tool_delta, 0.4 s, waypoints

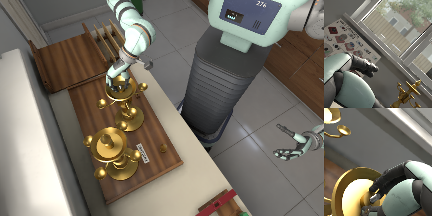R -136 561 399, 4 99 -13, -95 0 -31, 21, tips 13 21 104, 20 55 105, 5 54 105. L 395 581 216, -92 -9 37, 37 9 93, 81, tips 13 10 103, 18 -89 104, 3 -89 105. Camera 829, 2 87 49, 100 -2 0

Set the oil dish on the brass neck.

R500500499500500500511t499494500i500507500m500508500 L500500500
